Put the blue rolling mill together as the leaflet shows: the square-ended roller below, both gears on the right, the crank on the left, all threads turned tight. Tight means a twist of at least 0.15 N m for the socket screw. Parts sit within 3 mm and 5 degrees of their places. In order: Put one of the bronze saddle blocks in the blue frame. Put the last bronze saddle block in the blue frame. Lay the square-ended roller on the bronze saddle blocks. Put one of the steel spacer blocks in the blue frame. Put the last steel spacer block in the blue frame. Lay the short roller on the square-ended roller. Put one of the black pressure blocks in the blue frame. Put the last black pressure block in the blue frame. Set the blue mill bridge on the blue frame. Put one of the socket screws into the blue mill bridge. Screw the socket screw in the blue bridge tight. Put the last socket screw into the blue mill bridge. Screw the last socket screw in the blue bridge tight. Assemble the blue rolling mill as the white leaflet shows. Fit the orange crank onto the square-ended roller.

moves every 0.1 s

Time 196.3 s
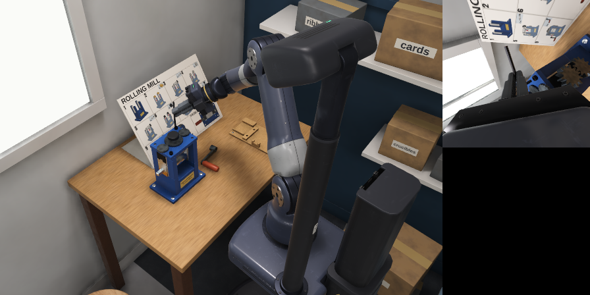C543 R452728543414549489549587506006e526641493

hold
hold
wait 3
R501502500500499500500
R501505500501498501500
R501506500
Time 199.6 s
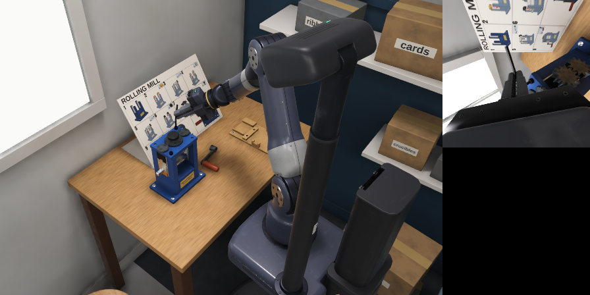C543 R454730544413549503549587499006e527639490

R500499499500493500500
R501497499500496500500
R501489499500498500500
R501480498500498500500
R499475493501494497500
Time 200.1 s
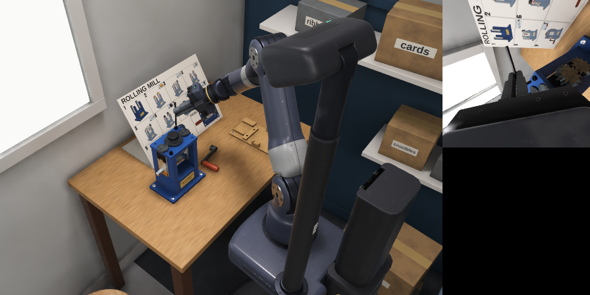C543 R454726544413549496549587503006e527638490

R497476486502489495500
R496484481503485494500
R496493479502483493500
R495499479502482494500
R495500478501481495500
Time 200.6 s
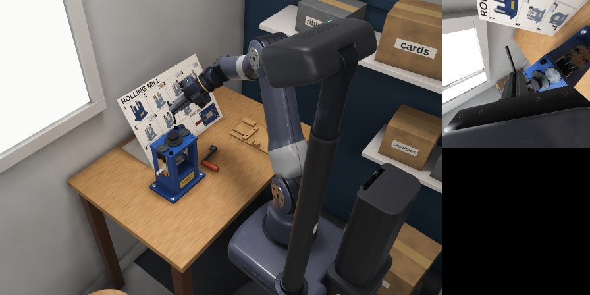C543 R451719534423559476555581521006e526636486

R496500478500481496500
R496500478500481498500
R496500478499481499500
R496499478498481499500
R496499478498481501500
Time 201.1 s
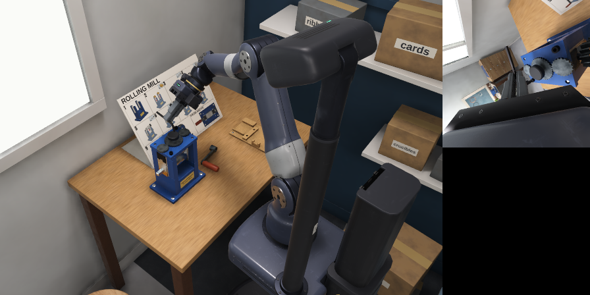C543 R449720522439562450548578539006e520640489

R496498478497481502500
R496498479496482503500
R497499479495482503500
R497501479495482504500
R497504481494484505500
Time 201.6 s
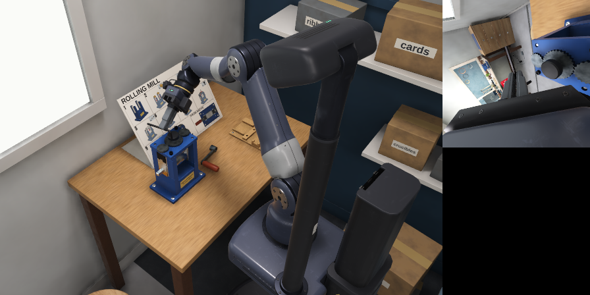C543 R446720511458555428529583547006e513645492

R498511485495488504500
R499517490496492503500
R500516494498496502500
R501512498
R501506499
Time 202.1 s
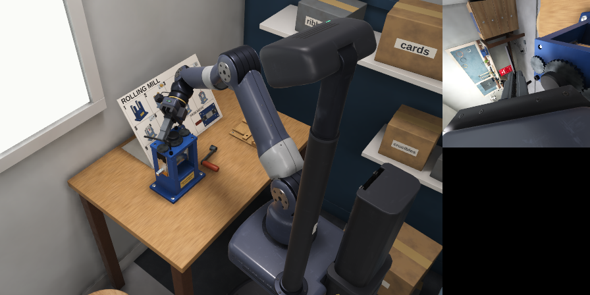C543 R445727506466549420518587545006e507651496

hold
R501499500
hold
hold
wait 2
R502500500501503501500
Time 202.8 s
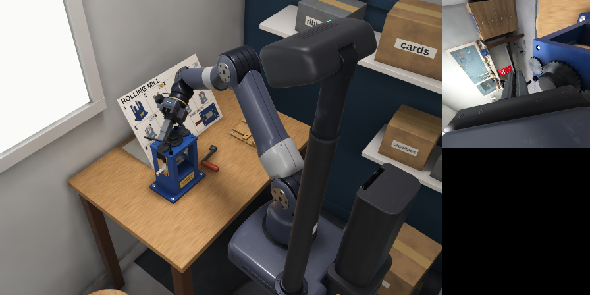C543 R445728506465549420519587546006e507652497

R502502501502506501500
R502502501502507501500
R502502501502507501500
R502502501501506501500
R502502500501504501500
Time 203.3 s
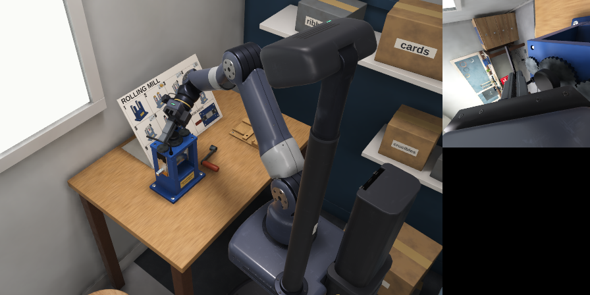C543 R446729507455551426522586545006e510648495

R501502500
R501502499
R501502500
hold
hold
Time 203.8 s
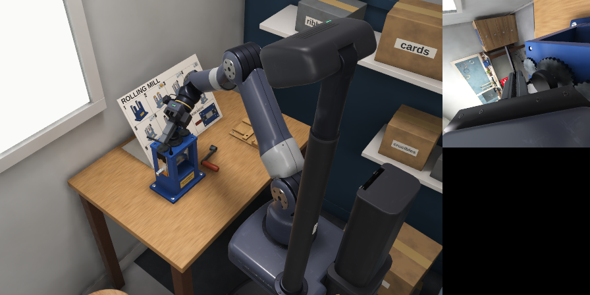C543 R446730507454551427522586546006e511648495

hold
R501500500500502500500
R502500501500506500500
R503499502500510500500
R503499502501512499500
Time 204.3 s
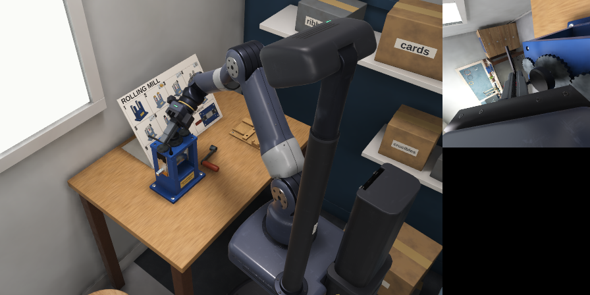C543 R446730508446551433527586543006e513647494

R503499502500511499500
R503499502499509500500
R504499502499507500500
R504499502499505499500
hold
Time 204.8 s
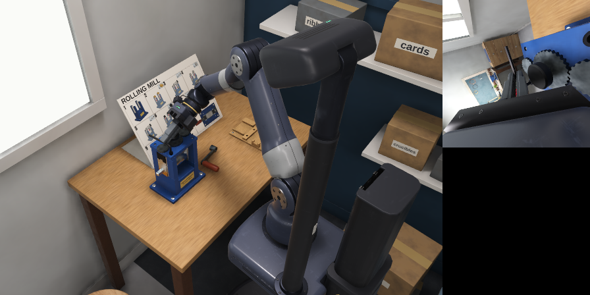C543 R446730508438550439531586540006e516643492

R503499502499502498500
hold
hold
R503499501500499499500
R502499500500496499500
R502499499499493499500
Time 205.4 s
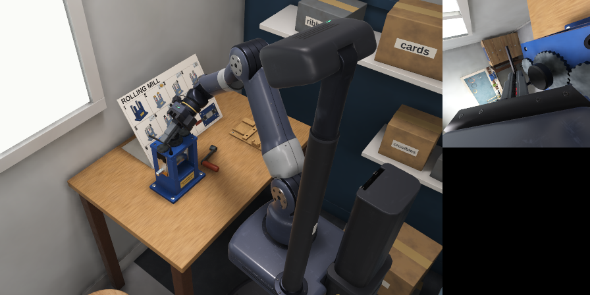C543 R446730508441550437530586541006e515644492

R502499499499491499500
R502498499500492499500
R502497499500495499500
R502489499
R503478500501498500500
